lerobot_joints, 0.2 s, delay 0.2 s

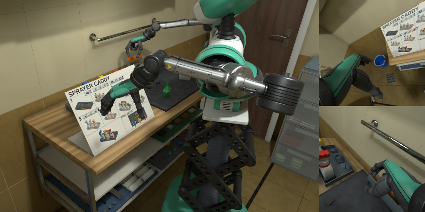R joints 113 75 -120 87 113 -34 0, 573 -384 206, 9 31 -95, 99 8 12, 38, tips 15 20 124, 24 73 126, 6 73 125, -10 40 66, -21 39 59. L joints 75 132 -56 132 109 -59 6, 301 438 335, -1 0 -100, -100 0 1, 96, tips 15 12 123, 21 -106 124, 4 -106 125, -12 -107 122, -28 -104 102. Torso joints 295. Base. Camera 22 1106 797, 20 -83 -52, -96 -26 4
{"right_j1.pos": 113.5, "right_j2.pos": 74.9, "right_j3.pos": -120.2, "right_j4.pos": 87.1, "right_j5.pos": 113.5, "right_j6.pos": -33.8, "right_j7.pos": 0.1, "right_grip.pos": 40, "right_thumb_x.pos": 14.8, "right_thumb_y.pos": 19.9, "right_thumb_z.pos": 124.1, "right_index_x.pos": 23.8, "right_index_y.pos": 73.5, "right_index_z.pos": 125.9, "right_middle_x.pos": 6.2, "right_middle_y.pos": 73.3, "right_middle_z.pos": 125.4, "right_ring_x.pos": -10.3, "right_ring_y.pos": 40.0, "right_ring_z.pos": 66.0, "right_little_x.pos": -21.2, "right_little_y.pos": 39.4, "right_little_z.pos": 59.2, "left_j1.pos": 74.8, "left_j2.pos": 131.7, "left_j3.pos": -56.0, "left_j4.pos": 132.1, "left_j5.pos": 108.8, "left_j6.pos": -58.6, "left_j7.pos": 6.0, "left_grip.pos": 100, "left_thumb_x.pos": 15.1, "left_thumb_y.pos": 12.0, "left_thumb_z.pos": 123.1, "left_index_x.pos": 21.1, "left_index_y.pos": -105.7, "left_index_z.pos": 124.2, "left_middle_x.pos": 4.0, "left_middle_y.pos": -106.2, "left_middle_z.pos": 125.3, "left_ring_x.pos": -12.5, "left_ring_y.pos": -106.9, "left_ring_z.pos": 121.5, "left_little_x.pos": -28.1, "left_little_y.pos": -104.4, "left_little_z.pos": 102.2, "t1.pos": 295.2, "forward.pos": 0.0, "left.pos": 0.0, "turn_left.pos": 0.0}

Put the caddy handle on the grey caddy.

{"right_j1.pos": 106.0, "right_j2.pos": 80.0, "right_j3.pos": -117.2, "right_j4.pos": 79.9, "right_j5.pos": 122.0, "right_j6.pos": -27.4, "right_j7.pos": -2.6, "right_grip.pos": 40, "right_thumb_x.pos": 14.8, "right_thumb_y.pos": 19.3, "right_thumb_z.pos": 124.2, "right_index_x.pos": 23.8, "right_index_y.pos": 74.1, "right_index_z.pos": 125.5, "right_middle_x.pos": 6.2, "right_middle_y.pos": 74.0, "right_middle_z.pos": 124.9, "right_ring_x.pos": -10.4, "right_ring_y.pos": 39.9, "right_ring_z.pos": 65.9, "right_little_x.pos": -21.5, "right_little_y.pos": 39.4, "right_little_z.pos": 58.5, "left_j1.pos": 74.7, "left_j2.pos": 131.7, "left_j3.pos": -56.0, "left_j4.pos": 132.1, "left_j5.pos": 108.8, "left_j6.pos": -58.6, "left_j7.pos": 6.0, "left_grip.pos": 100, "left_thumb_x.pos": 15.1, "left_thumb_y.pos": 12.0, "left_thumb_z.pos": 123.1, "left_index_x.pos": 21.1, "left_index_y.pos": -105.7, "left_index_z.pos": 124.2, "left_middle_x.pos": 4.0, "left_middle_y.pos": -106.2, "left_middle_z.pos": 125.3, "left_ring_x.pos": -12.5, "left_ring_y.pos": -106.9, "left_ring_z.pos": 121.5, "left_little_x.pos": -28.1, "left_little_y.pos": -104.4, "left_little_z.pos": 102.2, "t1.pos": 295.2, "forward.pos": 0.0, "left.pos": 0.0, "turn_left.pos": 0.0}
